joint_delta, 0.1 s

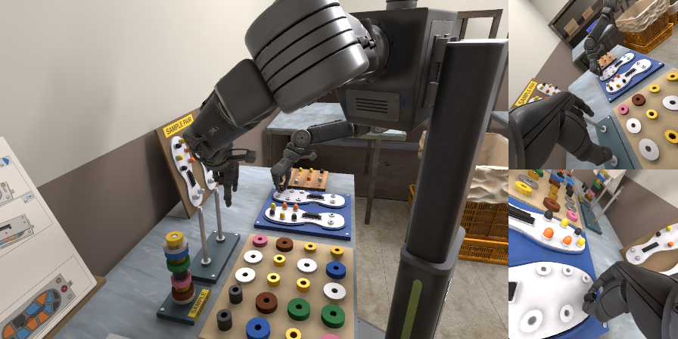R joints 21 31 -54 92 58 -49 -39, 411 -62 39, 1 0 -100, 26 96 0, 6, tips 12 27 104, 14 52 105, 5 38 53, -9 36 47, -18 35 43. L joints 72 113 -105 133 108 -36 -59, 262 342 237, 0 0 -100, -54 84 0, 38, tips 13 -5 104, 12 -73 105, 5 -36 63, -9 -33 55, -18 -33 50. Torso joints 874. Base. Camera -195 780 572, 61 -69 -40, -76 -65 -3

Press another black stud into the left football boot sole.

R499504501508499496505502t501498500i500501499m500500500r500500500l501499501 L500501501501500499501499t500501500i500499500m500500500r500500500l500500500 B500500500
